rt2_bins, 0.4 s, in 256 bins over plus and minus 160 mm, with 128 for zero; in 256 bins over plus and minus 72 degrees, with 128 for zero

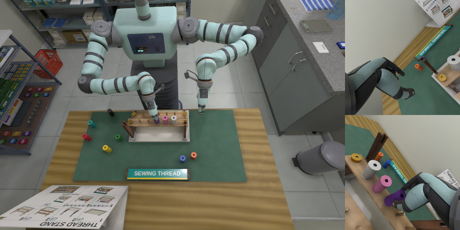R 447 47 183, 0 0 -100, 98 17 0, 13, tips 13 21 104, 13 56 105, 5 37 53. L 446 270 268, 0 0 -100, -100 0 0, 25, tips 13 -13 104, 13 -65 105, 6 -37 62. Base. Camera 830 178 913, -48 -5 -88, -1 100 -5

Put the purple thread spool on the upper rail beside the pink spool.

0 128 128 120 128 128 128 255 128 128 128 128 128 128 128 128 128 128 128 128 128 128 128 175 128 128 128 128 128 128 128 128 128 128 128 128
